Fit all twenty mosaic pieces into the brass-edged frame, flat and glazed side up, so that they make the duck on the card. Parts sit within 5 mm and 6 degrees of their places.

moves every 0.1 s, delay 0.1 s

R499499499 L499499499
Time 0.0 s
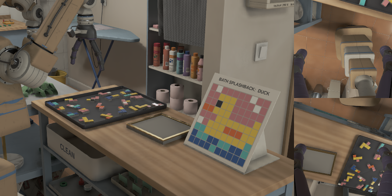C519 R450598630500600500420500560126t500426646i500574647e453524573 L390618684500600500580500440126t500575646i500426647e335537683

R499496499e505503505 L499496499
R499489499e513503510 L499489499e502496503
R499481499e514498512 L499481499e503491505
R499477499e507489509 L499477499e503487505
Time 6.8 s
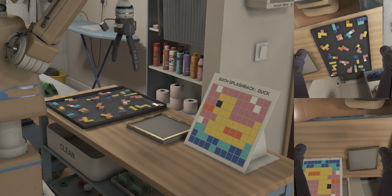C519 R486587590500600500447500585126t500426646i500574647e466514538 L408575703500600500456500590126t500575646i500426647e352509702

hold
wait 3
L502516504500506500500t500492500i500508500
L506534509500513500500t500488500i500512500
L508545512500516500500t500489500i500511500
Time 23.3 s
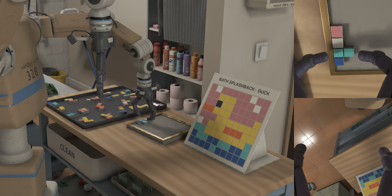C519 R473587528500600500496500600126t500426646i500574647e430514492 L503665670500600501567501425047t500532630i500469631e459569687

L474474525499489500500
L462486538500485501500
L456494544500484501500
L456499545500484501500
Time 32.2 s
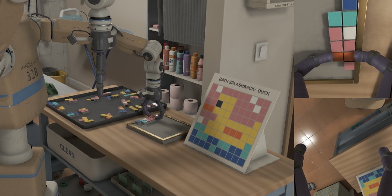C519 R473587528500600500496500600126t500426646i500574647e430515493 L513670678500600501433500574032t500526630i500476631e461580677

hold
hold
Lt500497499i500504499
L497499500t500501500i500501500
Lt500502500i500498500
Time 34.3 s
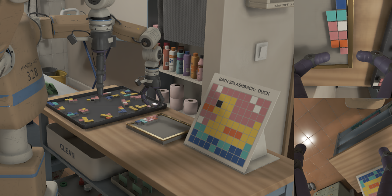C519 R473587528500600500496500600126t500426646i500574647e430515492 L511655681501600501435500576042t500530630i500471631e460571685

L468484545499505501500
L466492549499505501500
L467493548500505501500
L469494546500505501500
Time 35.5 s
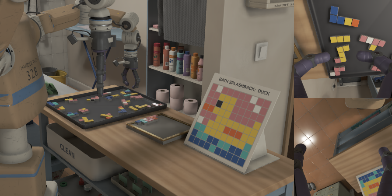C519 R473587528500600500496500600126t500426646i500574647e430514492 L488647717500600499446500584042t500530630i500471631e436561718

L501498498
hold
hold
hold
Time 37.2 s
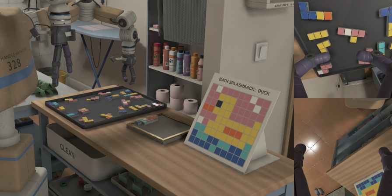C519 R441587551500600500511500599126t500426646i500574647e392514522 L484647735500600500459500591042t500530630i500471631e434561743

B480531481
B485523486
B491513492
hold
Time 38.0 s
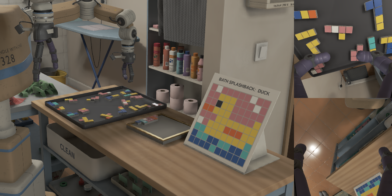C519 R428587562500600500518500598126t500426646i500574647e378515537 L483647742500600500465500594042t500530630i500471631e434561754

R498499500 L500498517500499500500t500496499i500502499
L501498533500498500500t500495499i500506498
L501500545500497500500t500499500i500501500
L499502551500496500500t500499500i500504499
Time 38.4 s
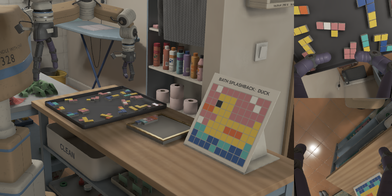C519 R428587562500600500518500598126t500426646i500574647e378514537 L484647751500600500464500593035t500526630i500474630e433561756

L495506551501496499500t500501500i500501500
L490514548501496499500t500499499i500504499
L487528537501496500500t500500501i500501500
L488539523501497499500t500497499i500504499
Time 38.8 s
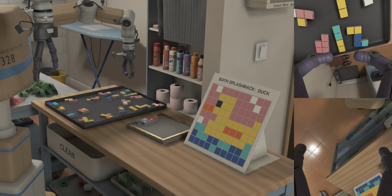C519 R428587562500600500518500598126t500426646i500574647e378514537 L482651773500600499458501591032t500525629i500477630e433566756

L492539512501497499500t500499500i500501500
L496532504t500499500i500499501
L497522500
L498512499i500498501
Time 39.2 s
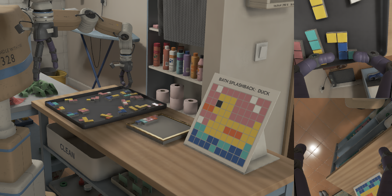C519 R428587562500600500518500598126t500426646i500574647e378514537 L479668780500600499455500589028t500524629i500479629e434578755

L498505499
hold
hold
hold
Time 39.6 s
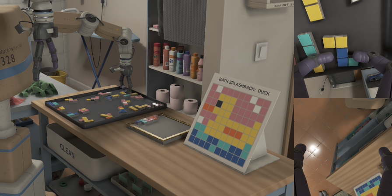C519 R428587562500600500518500598126t500426646i500574647e378514537 L479672780500600500455500589030t500524630i500477630e434580755

hold
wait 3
L498500498t500495500i500505500
L498503498
L498502498
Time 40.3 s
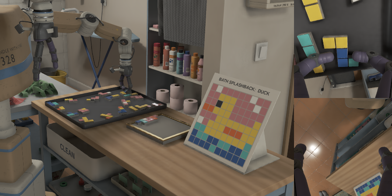C519 R428587562500600500518500598126t500426646i500574647e378514537 L479673780500600500455500589026t500521630i500479630e434580755

Lt500497500i500505500
Li500505500
Lt500498500i500505500
Lt500497500i500505500
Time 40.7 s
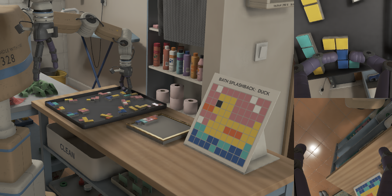C519 R428587562500600500518500598126t500426646i500574647e378514537 L479674780500600500455500589016t500517630i500484630e434581755

Lt500497500i500499500
Lt500499500
Lt500500499i500503498
Lt500499498i500507497
L498497498
L498494499t500497499
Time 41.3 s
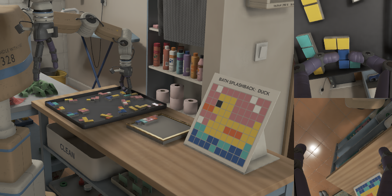C519 R428587562500600500518500598126t500426646i500574647e378514537 L479674780500600500455500589013t500517630i500487630e434581755

L498490499500501500500t500495498i500506498
L498483499500506500500i500507497
L498476498500513500500t500494497i500508496
L498472493500524500500i500509496
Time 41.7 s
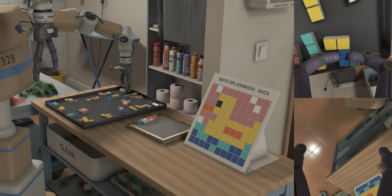C519 R428587562500600500518500598126t500426646i500574647e378514537 L479669780500600500461500592013t500517630i500487630e433578756

L498471488500533500500
L499478479500536500500
L501487470500537500500e499491501
L501494466500537501500e503498496
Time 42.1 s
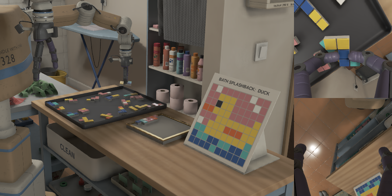C519 R428587562500600500518500598126t500426646i500574647e378514537 L480659773501600500509500600013t500516630i500487631e430569760

L501497466500537501500
L502498465500537500500
L501498466500537500500
L501498465499537500500
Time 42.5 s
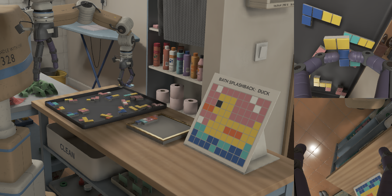C519 R428587562500600500518500598126t500426646i500574647e378514537 L481658759500600500562500578013t500516630i500487631e431567759

L501497467499534500500
L501496472499525500500e507501492
L500496478500514500500
L500496486500507500500
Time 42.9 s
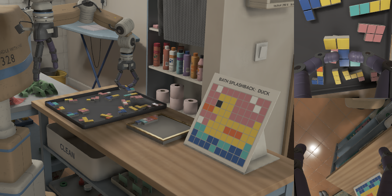C519 R428587562500600500518500598126t500426646i500574647e378514537 L482658746500600500589500545013t500516630i500487631e433565756

L500494492
L499495496
hold
hold
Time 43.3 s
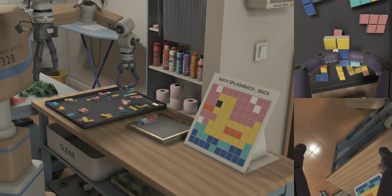C519 R428587562500600500518500598126t500426646i500574647e378514537 L482657743500600500591500541013t500516630i500487631e434565755

hold
hold
hold
L498499500
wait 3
L499498499 B501499502
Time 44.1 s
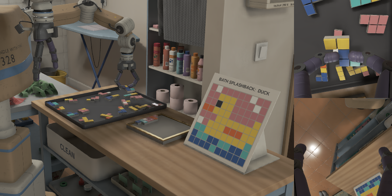C519 R428587562500600500518500598126t500426646i500574647e378515537 L482657743500600500591500541013t500516630i500487631e434565755

B503493507
B507485513
B512477520
B516469528
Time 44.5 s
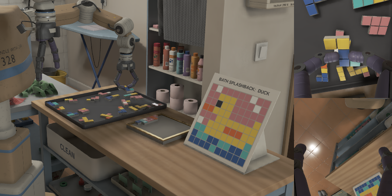C519 R431587561500600500515500599126t500426646i500574647e381515534 L481657742500600499590500543013t500516630i500487631e433565753

B519462534
B523456540
B527451546
B529447549
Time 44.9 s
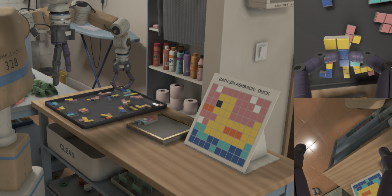C519 R445587551500600500505500600126t500426646i500574647e398515519 L476657737500600500585500552013t500516630i500487631e427565742

B531443552
B532441553
B533439555
L499498499 B532441555
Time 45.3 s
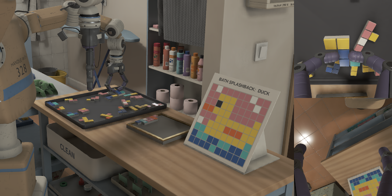C519 R468587539500600500490500599126t500426646i500574647e427515501 L470657728500600500576500565013t500516630i500487631e420565726

B532442554
B531443553
B529445550
Li500509494 B527450545
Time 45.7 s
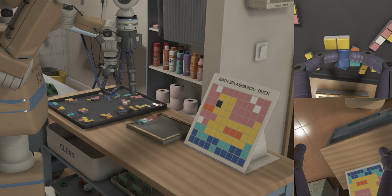C519 R494587531500600500473500596126t500426646i500574647e459514487 L464657718500600500564500577013t500516630i500487631e415565708

B524455541
B520462535
B517468529
B513475522
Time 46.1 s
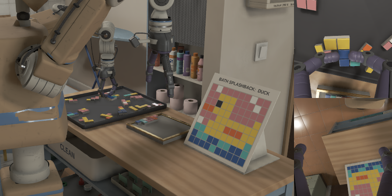C519 R515587528500600500461500592126t500426646i500574647e486515480 L462657709500600500554500584013t500517630i500487631e414565693

B508483515
B504492508
hold
hold
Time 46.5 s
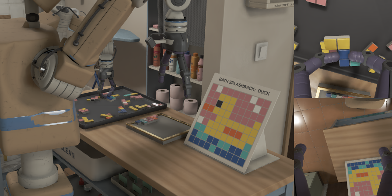C519 R523587527500600500457500590126t500426646i500574647e496514478 L461656705500600500550500587013t500517630i500487630e414565688

hold
hold
hold
hold
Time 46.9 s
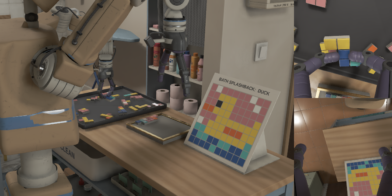C519 R522587528500600500457500590126t500426646i500574647e496515478 L460657706500600500550500587013t500517630i500487630e414565687

hold
L501498497500502500500
L509498488500512499500
L518498478499522498500
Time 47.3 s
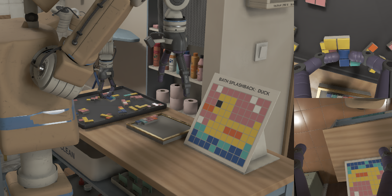C519 R522587528500600500457500590126t500426646i500574647e496515478 L461657705500600499553500585013t500517630i500487630e415565687

L524498472499530498500
L528498468498535498500
L528498467498535499500
L529498467498535498500
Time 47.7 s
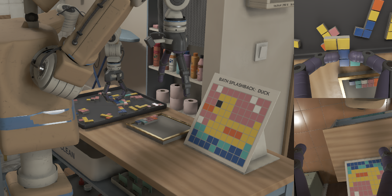C519 R522587528500600500457500590126t500426646i500574647e496515478 L473657693502600497586500551013t500517630i500487630e421564685

L529498468497536498500
L529498468497536499500
L529498467497536500500
L528498467497536500500
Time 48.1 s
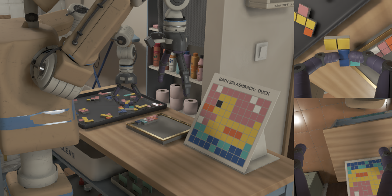C519 R522587528500600500457500590126t500426646i500574647e496514478 L486657679500600492600500498013t500517630i500487630e434563677

L529498467498535499500e535508467
L529499467498536500500e538513460
L528505468497536501500e540519449
L526509471498533501500e537524444
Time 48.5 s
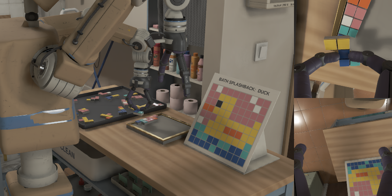C519 R522587528500600500457500590126t500426646i500574647e496514478 L499657664494599489584500446013t500517630i500487630e450565663

L520512477499522500500
L510516486500508499500
L503515494500502499500
L499510499
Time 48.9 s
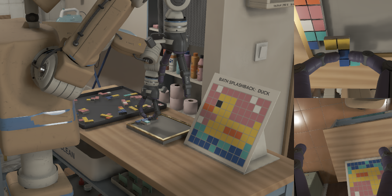C519 R522587527500600500457500590126t500426646i500574647e496515478 L507664655490599490567499425013t500517630i500487630e461575644

L498504499
hold
L497499500
hold
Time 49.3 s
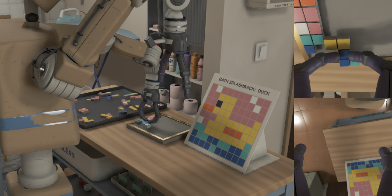C519 R522587527500600500457500590126t500426646i500574647e496515478 L507666655490599490566499425013t500517630i500487630e461577643

L497499500
L497504500
L496510501e500514495
L496508501e500513495
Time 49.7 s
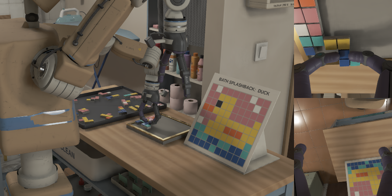C519 R522587527500600500457500590126t500426646i500574647e496515478 L507668656490599490567499425013t500517630i500487630e461578643

L496502501e500509496
L496500500e500506497
Le500503498
hold
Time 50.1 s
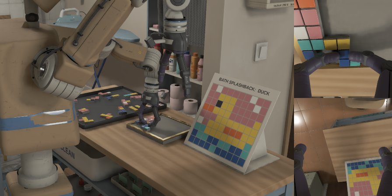C519 R522587527500600500457500590126t500426646i500574647e496515478 L506670656490599490567499425013t500517630i500487630e461582642

hold
Li500508496
hold
hold
L496498500
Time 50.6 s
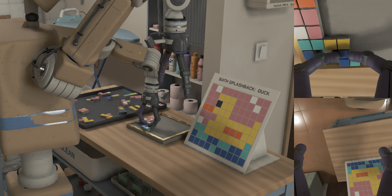C519 R522587527500600500457500590126t500426646i500574647e496514478 L506670656490599490567499425013t500517630i500487630e461582641

hold
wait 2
Lt500497498i500504498
Lt500501500i500501500
Lt500502500i500498500
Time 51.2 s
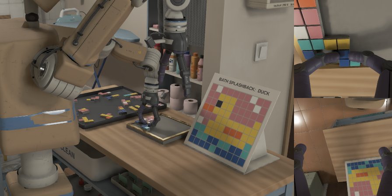C519 R522587527500600500457500590126t500426646i500574647e496514478 L506670656490599490567499425013t500517630i500487631e461582642

Lt500505500i500495500
Lt500510500i500488500
Lt500514500i500483500
Lt500510500
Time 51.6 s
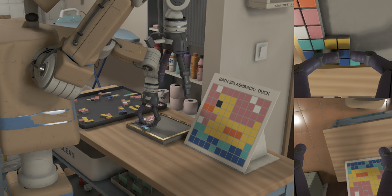C519 R522587527500600500457500590126t500426646i500574647e496514478 L506670656490599490567499425023t500522630i500482631e461582642

hold
hold
hold
hold
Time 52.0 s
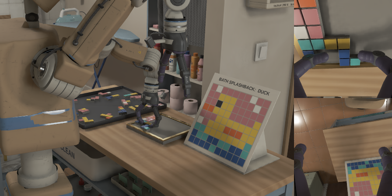C519 R522587527500600500457500590126t500426646i500574647e496514478 L506670656490599490567499425047t500532630i500469631e461582642

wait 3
L497495499
L497489499
L493480501
L488471504
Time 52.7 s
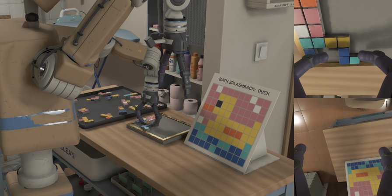C519 R522587527500600500457500590126t500426646i500574647e496514478 L506668656490599490567499425047t500532630i500469631e461580642

L475471509
L459479516501501500500
L449487521501502498500
L445494523501502498500
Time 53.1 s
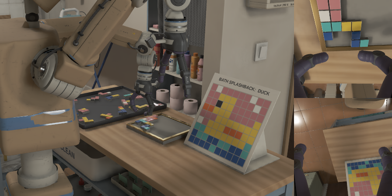C519 R522587527500600500457500590126t500426646i500574647e496514478 L497658661491599491566499425047t500532630i500469631e452568660

L445498523501501499500
L444499523501501499500
L445499523501501499500
L445499523501501500500e451497521
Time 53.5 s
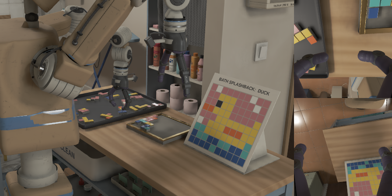C519 R522587528500600500457500590126t500426646i500574647e496515478 L474656671495600494564499423047t500532630i500469631e428564681

L446499523502501499500e450498516
L445499524502501499500
L446499523501501499500
L445499523501501499500
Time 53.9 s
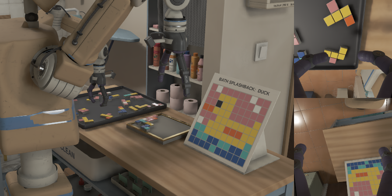C519 R522587528500600500457500590126t500426646i500574647e496514478 L450656683497600497563499422047t500532630i500469631e404564690

L449503522502501499500
L451512521502501499500
L461521516502501499500
L479527508502501500500
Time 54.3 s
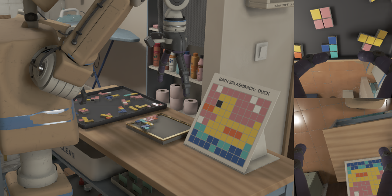C519 R522587528500600500457500590126t500426646i500574647e496515478 L427659693500600498562499421047t500532630i500469631e378570690

L492527502
L498520500
L500510499
hold
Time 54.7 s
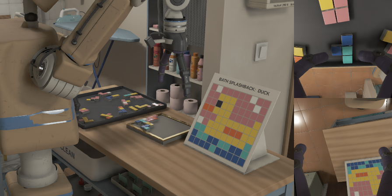C519 R522587528500600500457500590126t500426646i500574647e496515478 L422671696499600500561500421047t500532630i500469631e376573689

hold
L500498499
hold
hold
hold
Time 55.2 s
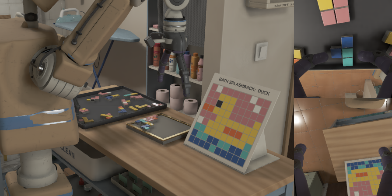C519 R522587528500600500457500590126t500426646i500574647e496515478 L422672696500600500561500421047t500532630i500469631e377573689

L501498498
L502498498
hold
hold
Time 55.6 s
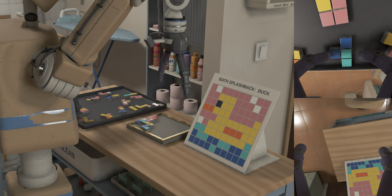C519 R522587528500600500457500590126t500426646i500574647e496515478 L422672696500600500561500421047t500532630i500469631e377573689

hold
L498499500500499500500
L496500501
L496502500
L498504499
